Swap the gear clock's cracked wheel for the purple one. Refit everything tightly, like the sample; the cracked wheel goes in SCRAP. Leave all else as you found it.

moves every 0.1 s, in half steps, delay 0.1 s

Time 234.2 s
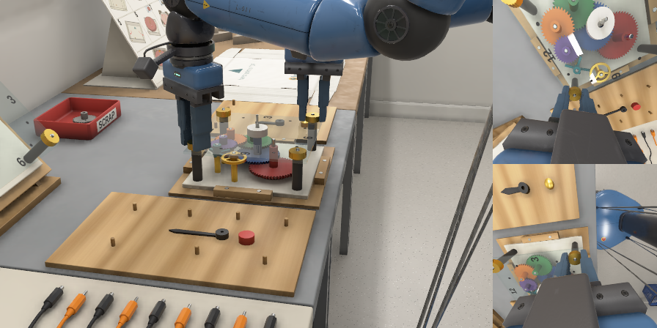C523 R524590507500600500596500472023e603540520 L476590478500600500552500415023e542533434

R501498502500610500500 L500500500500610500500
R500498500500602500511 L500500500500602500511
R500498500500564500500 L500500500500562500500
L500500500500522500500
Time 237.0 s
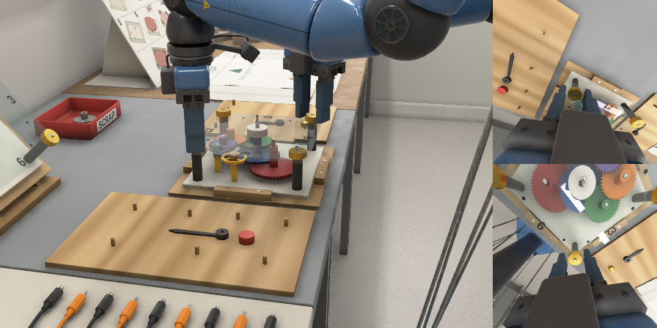C523 R524590507500600500415500552034e603540520 L476590478500600500472500596034e542533434

R500498500500392500500 L500500500501392502500
R500498500500392500500 L500500500501390502500
R500500500500390500500 L503500501500390500500
R500500500500390500500 L500498500500390500500
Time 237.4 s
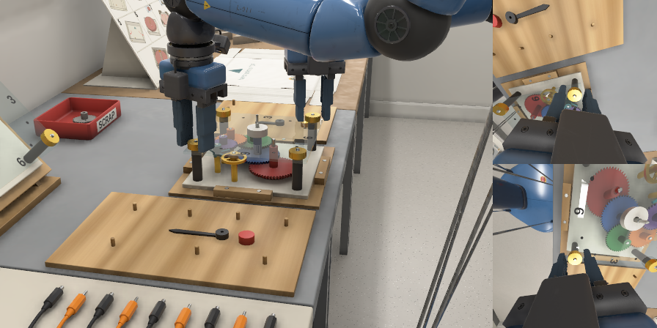C523 R524590507500600500404500472034e602540520 L476590478500600500410500544034e543533434

R500500500500390500500 L500498500500390500500
R500500500500390500500 L500500500500390500500
R502500499500390500500 L500500500500390500500
R503498501500398500500 L500500500501398502500
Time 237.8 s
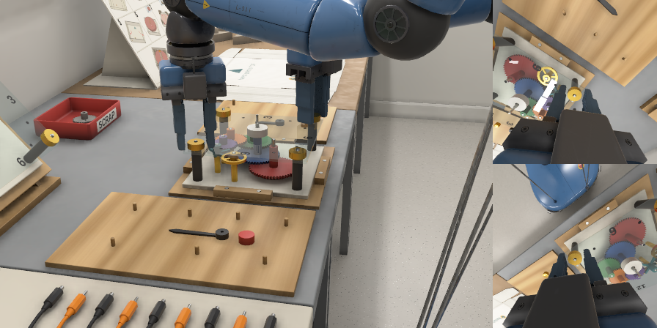C523 R524590507501600500456500410034e602540520 L476590478500600500407500463034e542533434

R501498502498436501500 L502500499501436502500
R500500500 L502500499500478500500
R500500500500498500500
R500500500500500500466 L500498500500502500466
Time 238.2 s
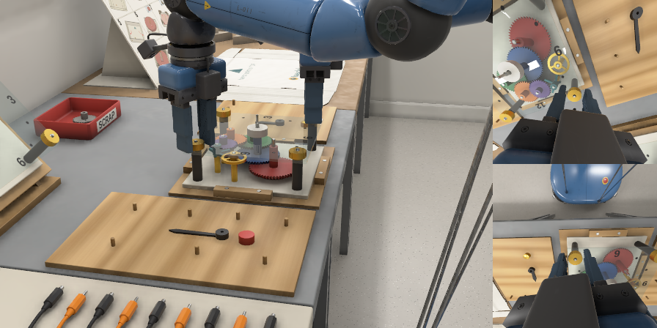C523 R524590507500600499494499400034e603540520 L476590478500600500428500430034e543533434

hold
L500500500500500500500
hold
hold
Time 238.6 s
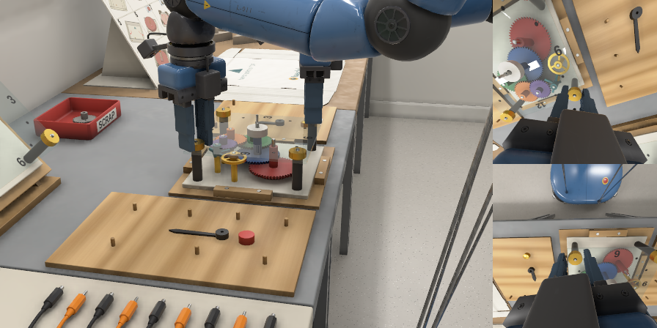C523 R524590507500600499494499400025e603540520 L476590478500600500428500431025e543533434

hold
hold
hold
R500500500502546499500 L500500500500546500500
R500500500502594499500 L500500500500592500500
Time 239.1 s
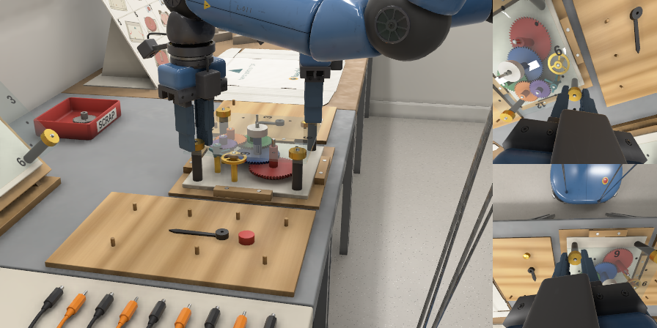C523 R524590507500600499480500402025e603540520 L476590478500600500419500441025e543533434

R500500500500608500500 L500500500500608500500
R500500500500608500500 L500500500500610500500
R500500500502610499500 L500500500500610500500
R500500500502610499500 L500500500500610500500
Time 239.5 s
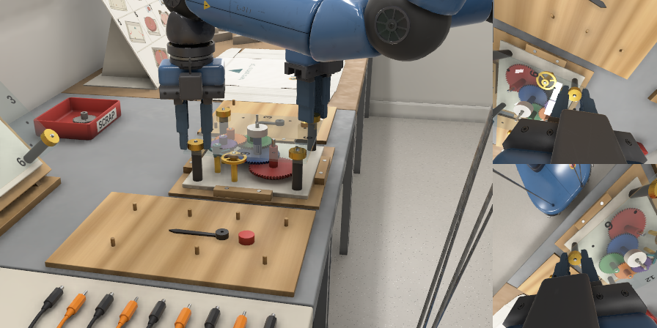C523 R524590507500600499420500440025e603540520 L476590478500600500400500510025e543533434

R500500500500610500500 L500500500500610500500
R500500500500610500500 L500500500500610500500
R500500500502610499500 L501500502500610500500
R500500500500610500500 L503500501500610500500
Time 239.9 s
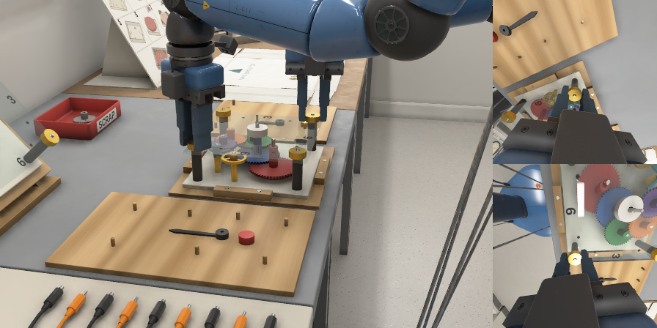C523 R524590507500600500402500519025e603540520 L476590478500600500440500580025e543533434

R500500500500610500500 L502500499500610500500
R500500500500610500500 L502500499500610500500
R500500500500610500500 L502500499500610500500
R502500499500610500500 L502500499500610500500
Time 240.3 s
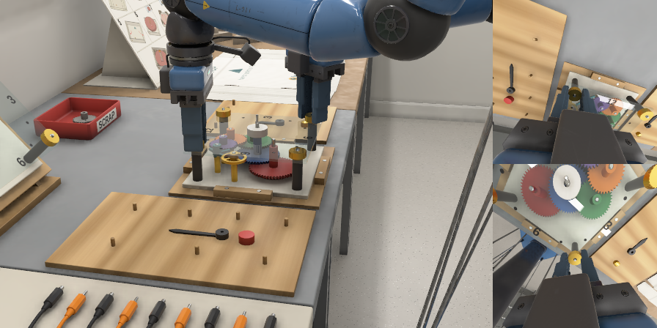C523 R524590507500600500457500590025e603540520 L476590478500600500530500596025e542533434

R502500499500610500500 L502500499500610500500
R502500499500610500500 L502500499500610500500
R502500499500610500500 L502500499498610501500
R502500499500610500500 L502500499498608501500
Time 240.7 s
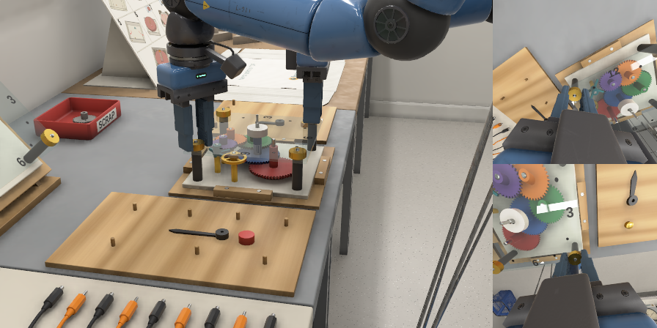C523 R524590507500600500538500592025e603540520 L476590478500600500591500542025e543533434

R502500499500610500500 L502500499500610500500
R500500500500610500500 L502500499500610500500
R500500500500610500500 L502500499500610500500
R500500500500610500500 L500500500500610500500
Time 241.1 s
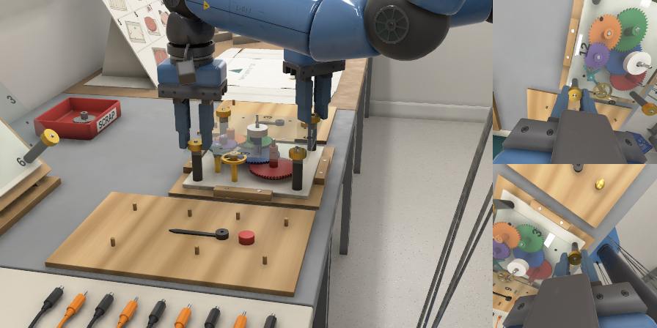C523 R524590507500600500594500534025e603540520 L476590478500600500592500461025e543533434

R500500500500610500500 L500500500500610500500
R500500500500610500500 L500500500500610500500
R500500500500608500500 L499500498500610500500
R500500500500610500500 L500500500500610500500
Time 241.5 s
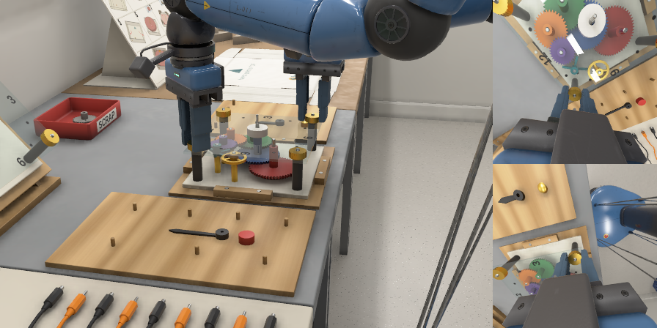C523 R524590507500600500593500462025e603540520 L476590478500600500543500410025e543533434

R500500500500610500500 L500500500500610500500
R500500500500602500510 L500500500500602500510
R500500500500564500500 L500500500500564500500
R500500500500522500500
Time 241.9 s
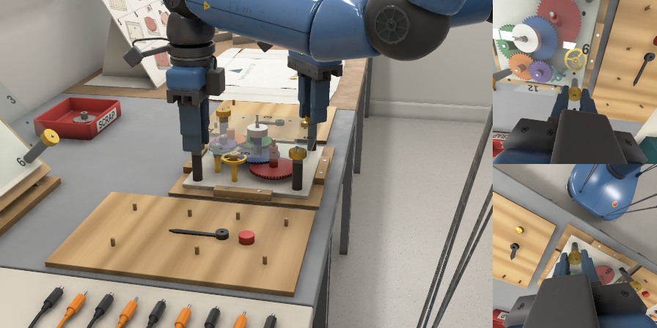C523 R524590507500600500538500408025e603540520 L476590478500600500466500406025e543533434

hold
hold
hold
R500498500500492500500 L500500500500492500500
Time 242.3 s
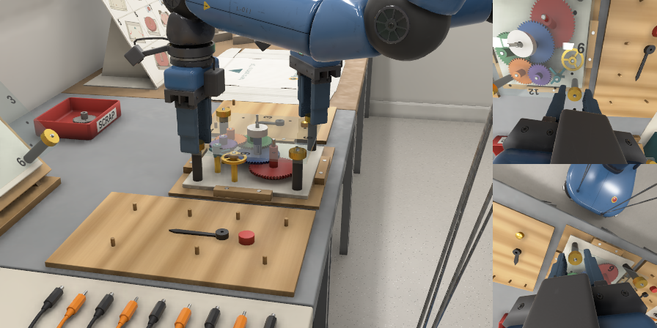C523 R524590508500600500537500407035e603540520 L476590478500600500465500406035e543533434

R500498500500454500500 L500498500500454500500
R500500500500412500500 L500498500500412500500
R502500499500394500500 L500500500500394500500
R502500499500390500500 L500500500500390500500
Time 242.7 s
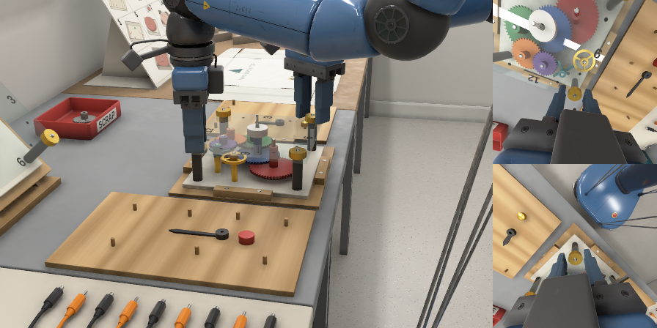C523 R524590507500600500580500440035e603540520 L476590478500600500519500402035e542533434

R500500500500390500500 L500500500500390500500
R500500500500390500500 L500500500500390500500
R500498500500390500500 L502500499500390500500
R500498500500390500500 L502498499500392500500
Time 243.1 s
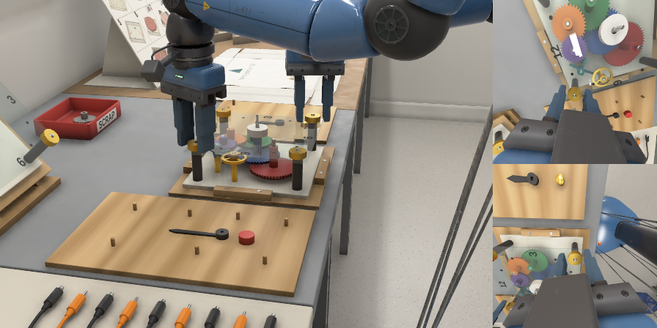C523 R524590507500600500600500509035e603540520 L476590478500600500580500440035e542533434

R500500500500390500500 L500498500500392500500
R500500500500392500500 L500500500500390500500
R500500500500392500500 L500500500500390500500
R500500500500390500500 L500500500500390500500
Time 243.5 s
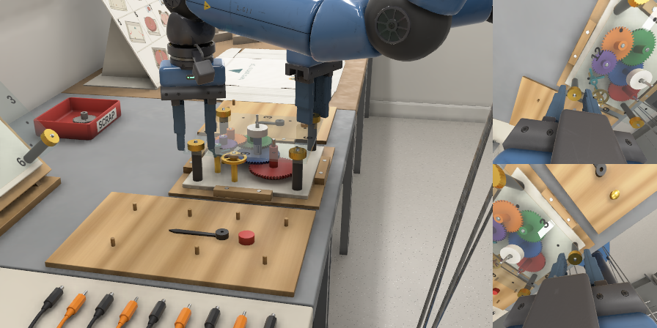C523 R524590507500600500552500586035e603540520 L476590478500600500596500528035e543533434

R500500500500390500500 L500500500500390500500
R500500500500390500500 L500500500500390500500
R500498500500390500500 L500498500500390500500
R502498499500398500500 L500498500500398500500
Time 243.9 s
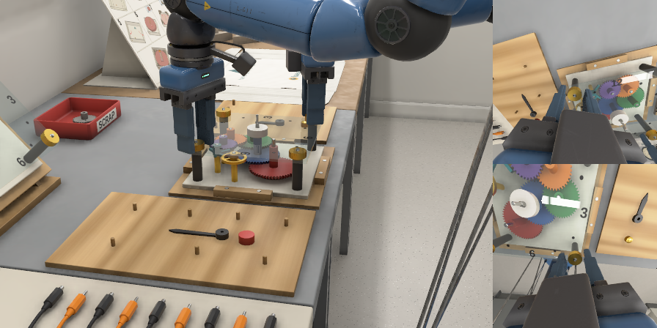C523 R524590507500600500471500596035e603540520 L476590478500600500543500590035e543533434

R500500500500436500500 L500500500500438500500
L500500500500478500500
R500500500
R502498499500500500465 L500498500500500500465
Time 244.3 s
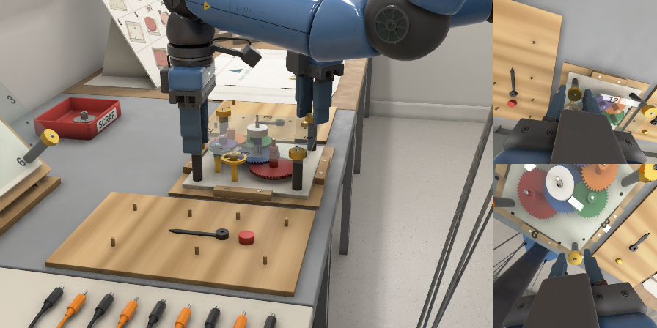C523 R524590507500600500445500584035e603540520 L476590478500600500516500599035e543533434

hold
R500500500
hold
hold
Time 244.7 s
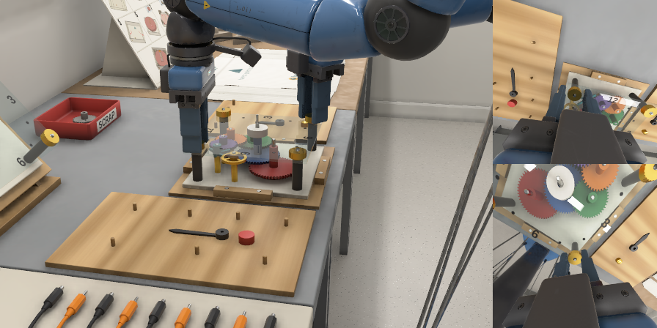C523 R524590507500600500445500584025e603540520 L476590478500600500516500599025e543533434

hold
hold
hold
R500500500500546500500 L500500500500546500500
R500500500500594500500 L500500500500594500500
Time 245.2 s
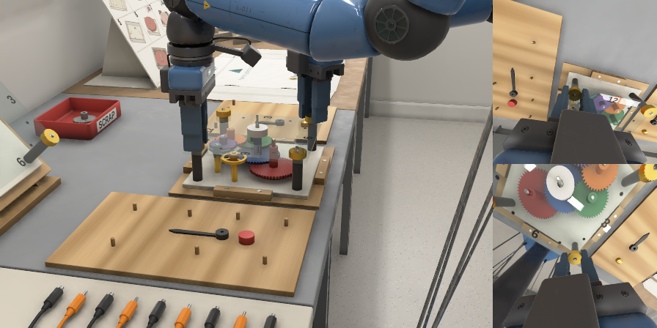C523 R524590507500600500457500590024e603540520 L476590478500600500529500596024e543533434

R500500500500610500500 L500500500500610500500
R500500500500608500500 L500500500500608500500
R500500500500608500500 L500500500500610500500
R500500500500610500500 L500500500500610500500
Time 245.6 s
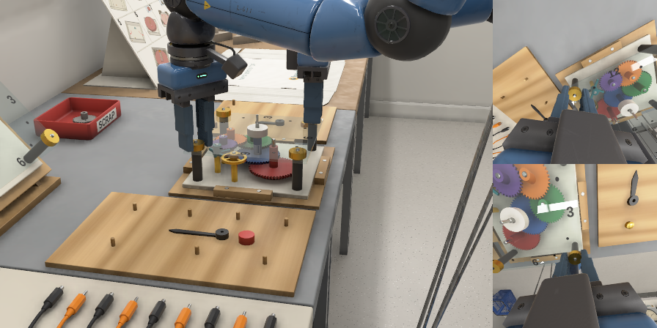C523 R524590507500600500538500593024e603540520 L476590478500600500591500542024e543533434

R500500500500610500500 L500500500500610500500
R500500500500602500500 L500500500500602500500
R500500500500564500500 L500500500500564500500
hold
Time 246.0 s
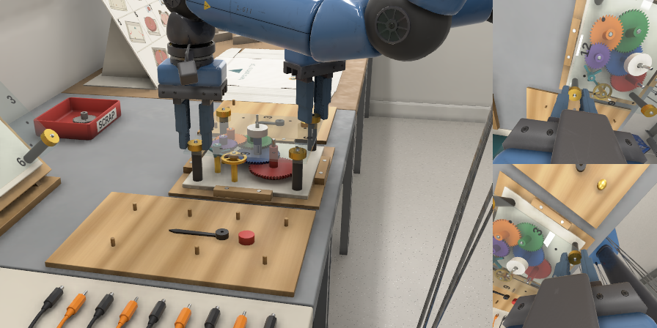C523 R524590507500600500588500548024e603540520 L476590478500600500597500475024e543533434

R500500500499504498500
hold
hold
L500500500500516500500
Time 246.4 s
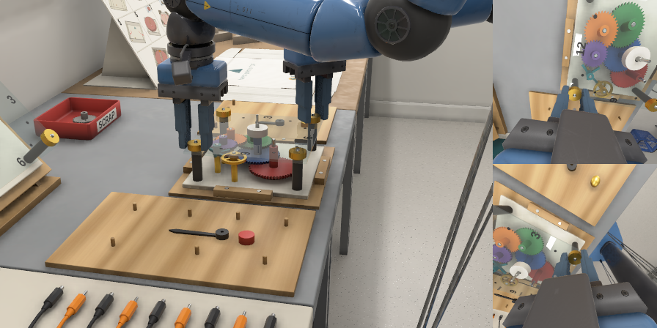C523 R524590507500600500589500546024e603540520 L476590478500600500597500474024e543533434

L500500500500530500500
L500500500500534500500
L500500500500534500500
L500500500500536500500
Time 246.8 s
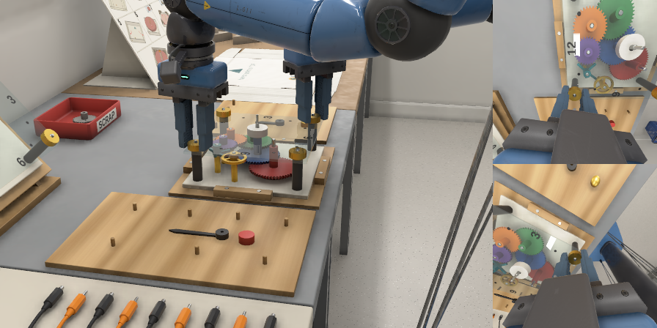C523 R524590507500600499589500546024e603540520 L476590478500600500588500452024e543533434

L500500500500536500500
L500500500498534501500
L500500500498534501500
L500500500500536500500
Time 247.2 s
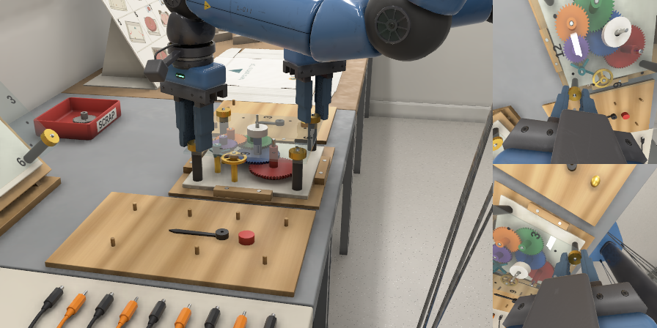C523 R524590507500600499589500546024e603540520 L476590478499600500574500433024e543533434

L500500500499536498500
L500500500499528498500
R500500500500500500500 L500500500500500500500
hold
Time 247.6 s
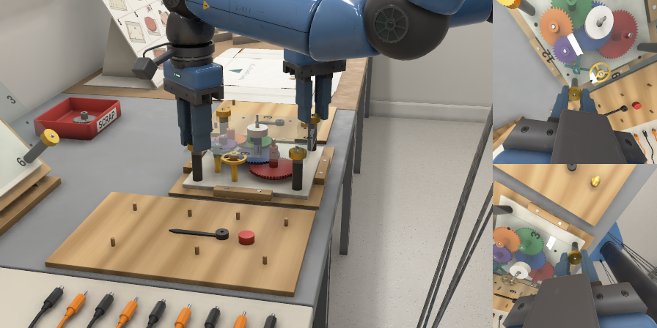C523 R524590507500600499589500546024e603540520 L476590478500600500559500419025e542533434

hold
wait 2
R500500500500502500500
R500500500500514500500
R500500500500528500500
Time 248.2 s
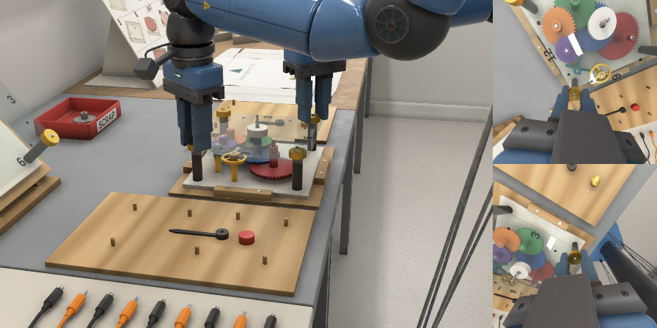C523 R524590507500600499589500546024e603540520 L476590478500600500562500422025e543533434

R500500500500534500500
R500500500500536500500
R500500500500536500500
R500500500500536500500
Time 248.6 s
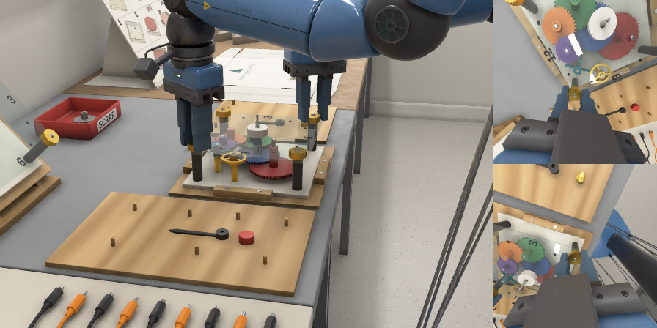C523 R524590507500600499598500520024e603540520 L476590478500600500562500422025e543533434

R500500500500534500500
R500500500500534500500
R500500500500526500500
R500500500500518500500
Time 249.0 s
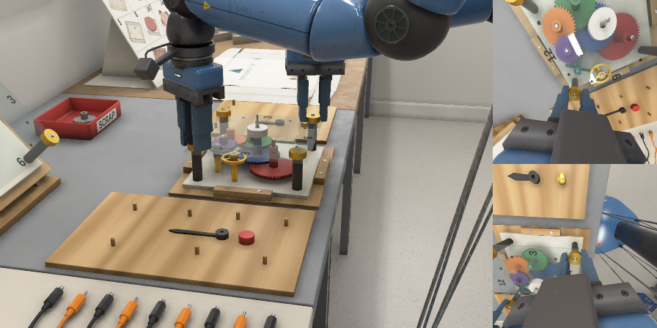C523 R524590507500600500600500495024e603540520 L476590478500600500562500422025e543533434

R500500500500498500500
hold
hold
hold
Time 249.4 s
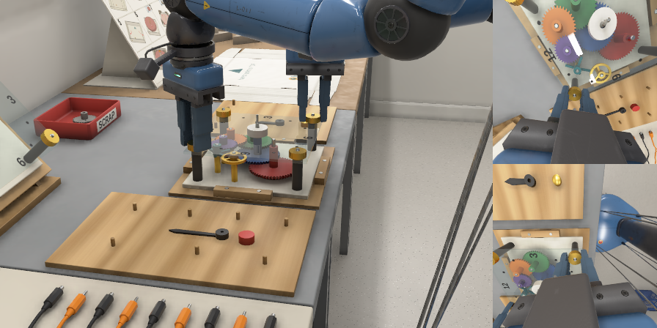C523 R524590507500600500600500495024e603540520 L476590478500600500562500422025e543533434

hold
R500500500500522500500 L500500500500522500500
R500500500500540500518 L500500500500542500517
R500500500500530500500 L500500500500532500500
R500500500500512500500
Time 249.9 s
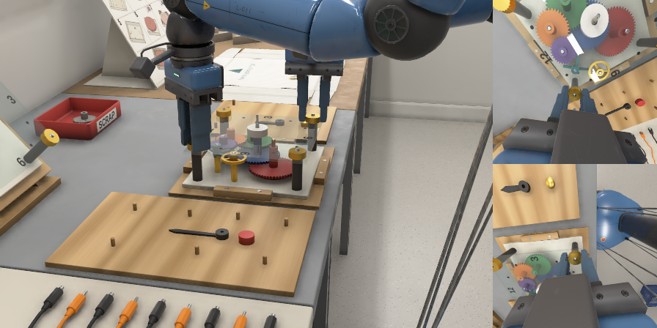C523 R524590507500600500598500478025e603540520 L476590478500600500548500412025e542533434

hold
hold
hold
R500496500 L502496499
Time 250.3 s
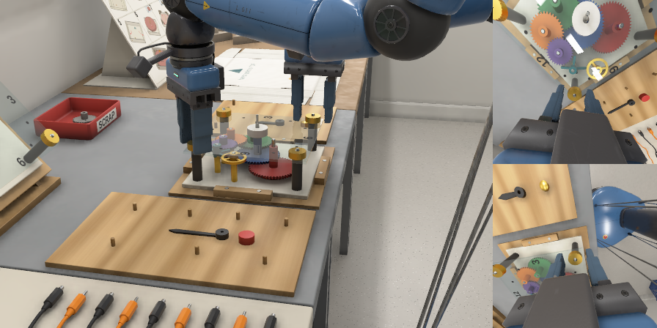C523 R524590507500600500597500476042e603540520 L476590478500600500546500411042e542533434

R500478500 L502476499
R497460507500492500492 L503460493500490500496
R489464532502460499500 L511464472500456500500
R481478558502426499500 L522480447500422500500
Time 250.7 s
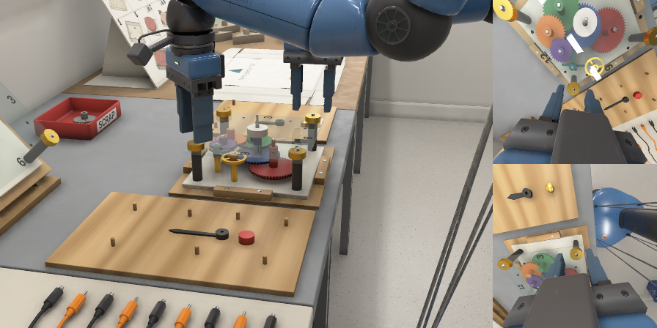C523 R523584510500600500599500489035e601540519 L477584475500600500558500419038e544534432

R477490570500410500500 L527492437500408500500
R476498573500408500500 L528498439500406500500
R474500574502406499500 L526500438500404500500
R474500577502404499500 L527500437499402498500
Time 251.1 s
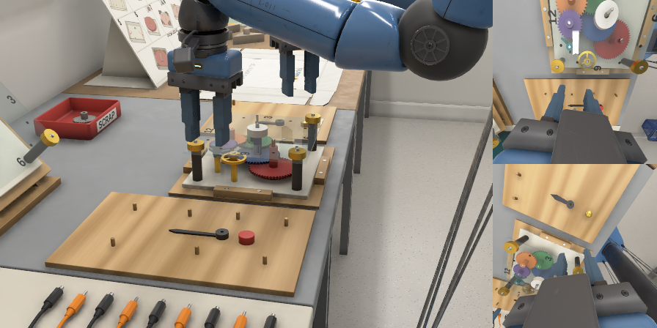C523 R518583526500600500584500555034e595540519 L483583462499600500597501477038e553538424

R474508577500404500500 L527502437501402497500
R476518573501406502500 L527502437500402500500
R481540558501426502500 L527500437500402500500
R488562538502452499500 L529500436499402498500
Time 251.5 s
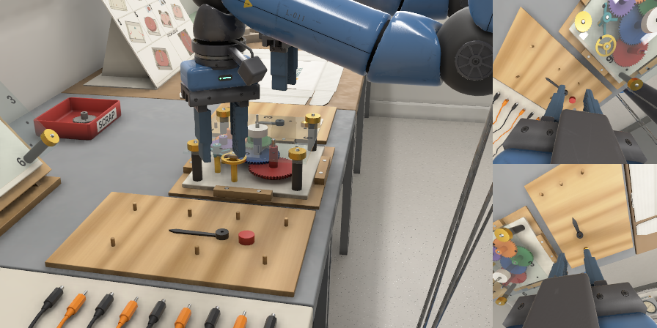C523 R513586540500600499537501593034e590540520 L488583449499600500591500541038e560539419

R494560518503476501500 L529506436499402498500
R499544505 L526516438500406500500
R502522499500498500500 L520540448500422500500
L517562462499444498500
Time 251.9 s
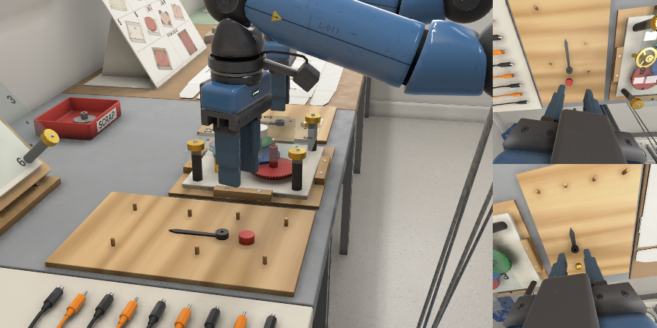C523 R512597544500600500522500598034e588540521 L494588435500600501536499593038e571540414

R500502500 L509560480499470498500
L501544495498490501500
L498522501
hold
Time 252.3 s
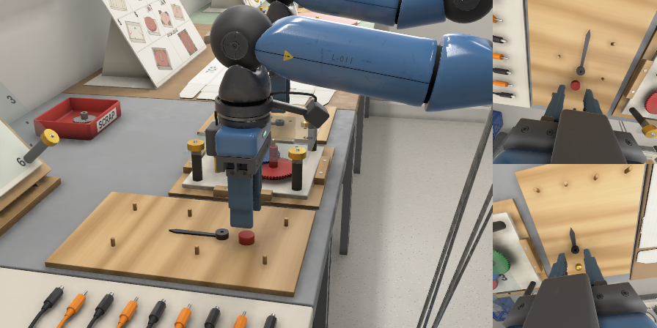C523 R512598544500600500522500598034e588540521 L495597432500600500523500597038e573540414

hold
hold
hold
L500516500
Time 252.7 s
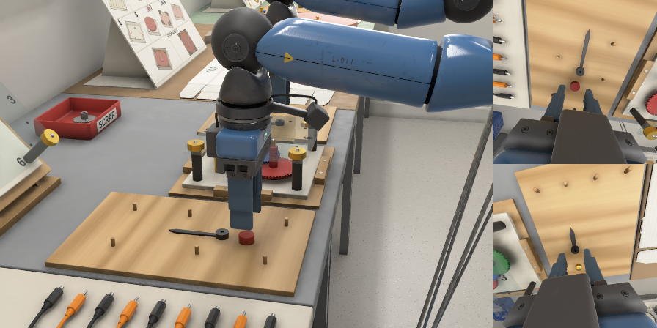C523 R512598544500600500522500598034e588540521 L495597432500600500523500597038e573540414

L501534502
L501536502
L501530502
L500518500
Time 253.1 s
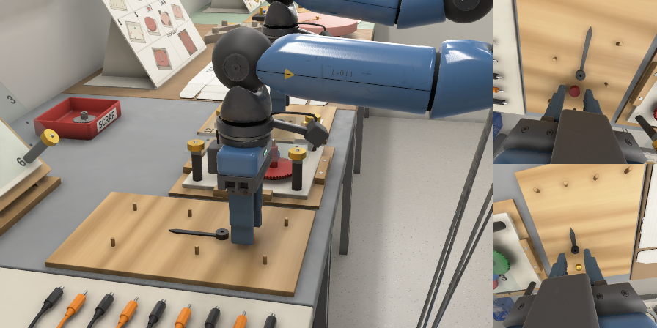C523 R512598544500600500522500598034e588540521 L496605432500600500523500597038e573540414

hold
hold
L502498499500500500462
hold
L500500500
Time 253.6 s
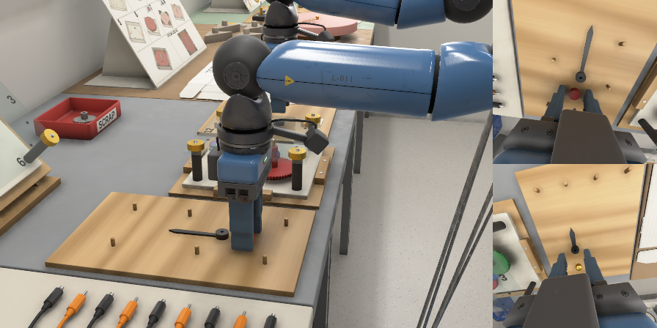C523 R512598544500600500522500598034e588540521 L496605432500600500523500597038e573540414

hold
hold
hold
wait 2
L500476500
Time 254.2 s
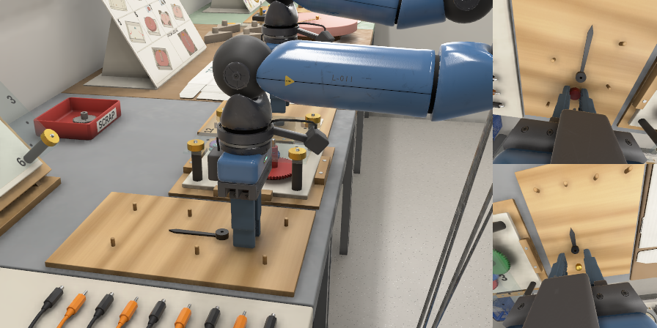C523 R512598544500600500522500598034e588540521 L496605432500600500523500597021e573540414

L500450500
L501422502
L503404505
R500498500 L507404526
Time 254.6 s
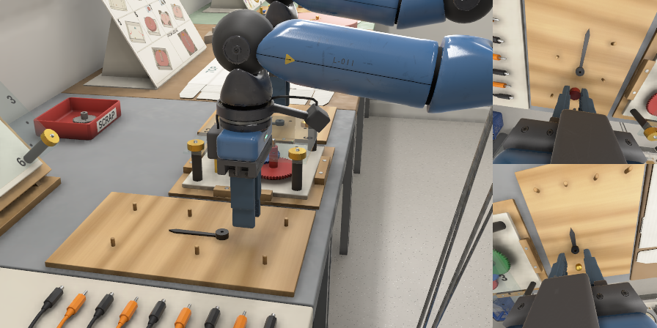C523 R512598544500600500522500598034e588540521 L496592433499600500523500597021e573540414

L510418552
L517450579
L521482597
L522496606502500499500
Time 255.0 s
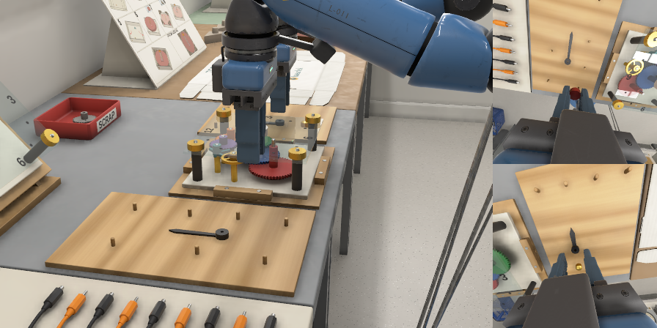C523 R512597544500600500522500598034e588540521 L498578443500600499523501597021e570540415

L524500609
L524500609
L523504608
L520518595
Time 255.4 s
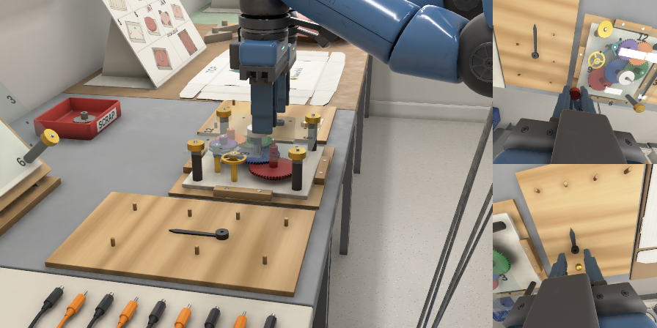C523 R512597544500600500522500598034e588540521 L503578469500600499523501597021e563540422

L517532579
L511538545
L505536516
L501522502
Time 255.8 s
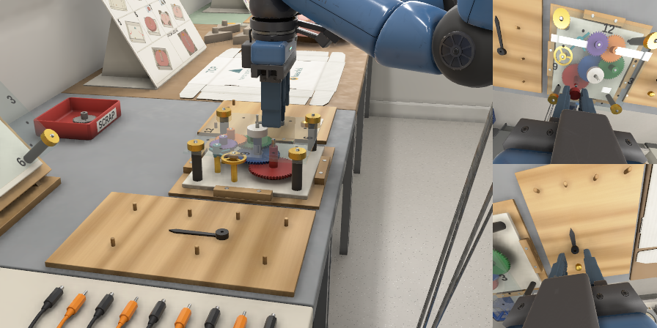C523 R512597544500600500522500598034e588540521 L506584482500600500523500597021e561539426

hold
hold
hold
hold
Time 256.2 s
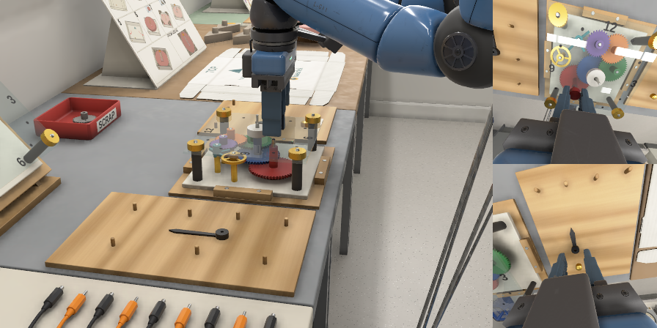C523 R512597544500600500522500598034e588540521 L506586482500600500523500597021e561539425

hold
hold
hold
hold
L500504500
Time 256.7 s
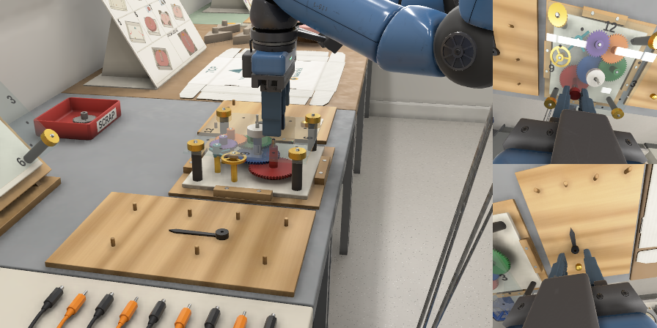C523 R512597544500600500522500598034e588540521 L506586482500600500523500597021e561539425

L500506500
L502508499
L502510499
L500510500
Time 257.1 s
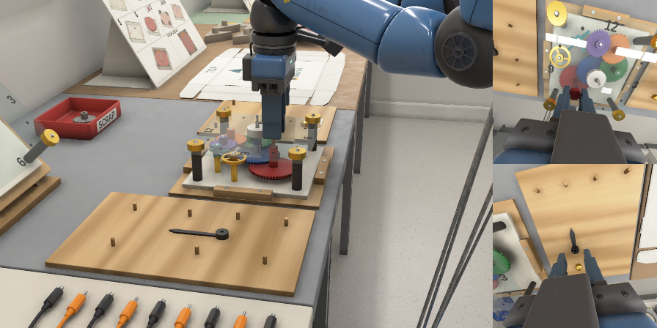C523 R512597544500600500522500598034e588540521 L506588482500600500523500597021e562539425

L500510500
hold
hold
hold
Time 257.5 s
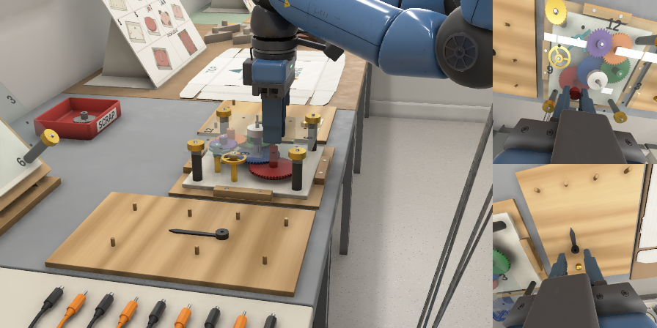C523 R512597544500600500522500598034e588540521 L506590482500600500523500597021e562539425

hold
L500504500
L500508500
L500508500
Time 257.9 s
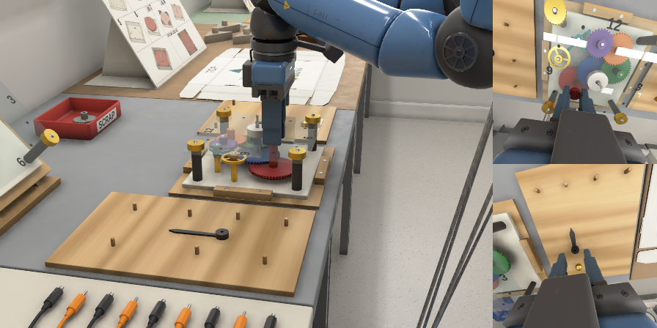C523 R512597544500600500522500598034e588540521 L506590482500600500523500597021e562539425

L500512500
L500516500
L500520500
hold
